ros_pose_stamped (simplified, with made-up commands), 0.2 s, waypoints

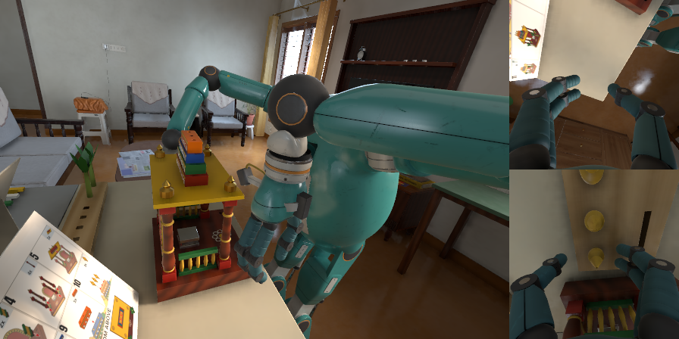R 470 -239 58, -1 0 -100, -100 4 1, 71, tips 0 -49 146, 12 40 147, -12 39 146. L 381 339 273, 0 0 -100, -93 -36 0, 40, tips 0 29 145, 12 -28 146, -12 -28 146. Base. Camera 541 579 539, -40 -83 -38, -92 38 12
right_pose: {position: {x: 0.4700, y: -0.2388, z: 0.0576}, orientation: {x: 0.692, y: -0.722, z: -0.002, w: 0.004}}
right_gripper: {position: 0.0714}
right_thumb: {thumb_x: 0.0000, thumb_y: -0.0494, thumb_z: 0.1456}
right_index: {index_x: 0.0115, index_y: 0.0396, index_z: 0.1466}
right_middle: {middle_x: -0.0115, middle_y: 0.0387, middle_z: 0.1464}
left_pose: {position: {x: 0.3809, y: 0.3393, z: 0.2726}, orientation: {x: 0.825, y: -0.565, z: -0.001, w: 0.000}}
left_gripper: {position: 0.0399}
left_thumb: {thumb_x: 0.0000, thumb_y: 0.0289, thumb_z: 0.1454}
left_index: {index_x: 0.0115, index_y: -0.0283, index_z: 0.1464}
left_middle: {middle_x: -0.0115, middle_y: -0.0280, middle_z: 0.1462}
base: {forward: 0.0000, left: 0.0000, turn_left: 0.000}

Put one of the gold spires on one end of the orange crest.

right_pose: {position: {x: 0.4697, y: -0.2390, z: 0.0577}, orientation: {x: 0.692, y: -0.722, z: -0.006, w: 0.006}}
right_gripper: {position: 0.0437}
right_thumb: {thumb_x: 0.0000, thumb_y: -0.0377, thumb_z: 0.1456}
right_index: {index_x: 0.0115, index_y: 0.0246, index_z: 0.1466}
right_middle: {middle_x: -0.0115, middle_y: 0.0242, middle_z: 0.1465}
left_pose: {position: {x: 0.3809, y: 0.3387, z: 0.2731}, orientation: {x: 0.825, y: -0.565, z: -0.001, w: 0.000}}
left_gripper: {position: 0.0390}
left_thumb: {thumb_x: 0.0000, thumb_y: 0.0287, thumb_z: 0.1453}
left_index: {index_x: 0.0115, index_y: -0.0289, index_z: 0.1473}
left_middle: {middle_x: -0.0115, middle_y: -0.0281, middle_z: 0.1462}
base: {forward: 0.0000, left: 0.0001, turn_left: 0.000}
